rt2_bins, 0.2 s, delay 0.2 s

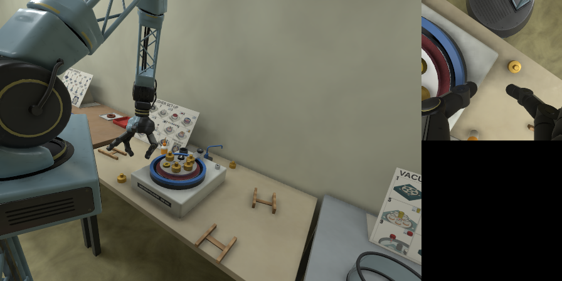R 366 400 148, -10 -10 -99, -82 57 2, 51, tips 0 -38 176, 30 124 157, 0 36 178, -30 125 156. Base. Camera 162 -456 630, 52 75 -41, 85 -51 13

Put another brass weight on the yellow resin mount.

0 109 136 110 122 130 153 169 128 128 128 128 128 128 128 128 128 128 128 128 128 128 128
